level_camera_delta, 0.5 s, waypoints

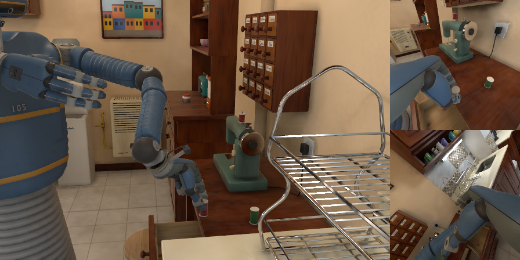R -321 146 1044, 75 27 60, 59 11 -80, 154, tips 26 -17 196, 37 167 199, 7 168 200, -22 168 194. L 29 584 1124, 47 88 -8, -16 0 -99, 10, tips 27 -50 198, 29 -98 200, 11 -72 102, -18 -69 90. Camera 1431, 0 27 96, 100 -1 0

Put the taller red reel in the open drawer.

R499500499500500500500t500500500 L447598461500505501490t501491498i501508497m500501500r500501500
